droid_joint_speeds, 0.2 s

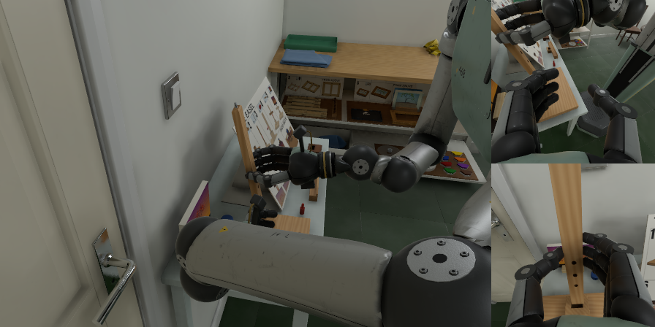R joints 1 6 -63 114 70 -23 72, 521 -10 252, 98 -2 -22, -2 -100 1, 24, tips 0 -22 144, 23 21 146, 0 20 146, -23 20 146. L joints 72 53 -97 86 -55 58 105, 438 153 224, -39 -85 -37, -91 41 1, 46, tips 0 33 145, 23 -31 147, 0 -31 147, -23 -31 147. Torso joints 858. Base. Camera 409 691 727, 16 -83 -54, -98 -19 0

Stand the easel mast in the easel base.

[-0.03, 0.02, -0.01, -0.02, -0.02, 0.04, 0.09, 0.92, 0.000, 0.000, 0.000, 0.000, 0.000, 0.000, 0.000, 0.000, 0.000, 0.000, 0.000, 0.000, 0.00, 0.00, 0.00, 0.00, 0.00, 0.00, 0.00, 0.63, 0.000, 0.000, 0.000, 0.000, 0.000, 0.000, 0.000, 0.000, 0.000, 0.000, 0.000, 0.000, 0.000, 0.000, 0.000, 0.00]
